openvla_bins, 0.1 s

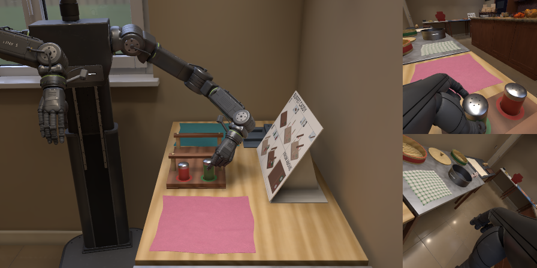R -366 -4 1010, 2 92 38, 18 37 -91, 81, tips 13 -10 103, 18 89 104, 3 90 105, -11 90 102, -24 88 86. L 30 110 1372, -58 71 40, 14 -40 91, 22, tips 13 -15 105, 13 -62 105, 6 -38 52, -9 -36 47, -18 -35 43. Base. Camera 700, -2 -92 -38

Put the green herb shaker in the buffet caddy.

128 128 128 128 128 128 255 128 128 128 128 128 128 128 128 128 128 128 128 128 128 128 128 130 129 128 128 128 21 128 128 128 128 128 128 128 128 128 128 128 128 128 128 128 128 128 128
